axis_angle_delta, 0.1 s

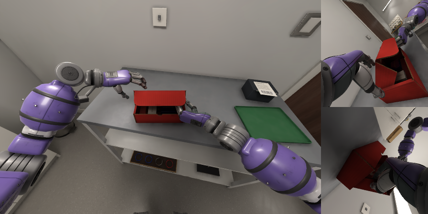R 516 -102 105, 99 14 7, -13 98 -15, 0, tips 15 39 123, 21 51 125, 3 51 124, -12 52 120. L 551 112 133, 31 -39 -87, -23 86 -47, 82, tips 15 2 125, 21 -95 126, 4 -95 125, -12 -96 122. Base. Head 0 48. Camera 179 0 442, 67 0 -74, 0 -100 0

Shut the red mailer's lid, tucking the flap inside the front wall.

right position: 0.0 -0.1 -0.2; rotation: -0.66 0.72 -0.22 0.5; thumb: 0.1 2.3 -1.0; index: -0.3 -2.4 -1.4; middle: 0.1 -0.4 -0.2; ring: 0.0 0.0 0.0
left position: -0.1 -1.1 -2.1; rotation: -0.51 0.85 -0.12 1.0; thumb: 0.0 0.0 0.0; index: 0.0 0.0 0.0; middle: 0.0 0.0 0.0; ring: 0.0 0.0 0.0
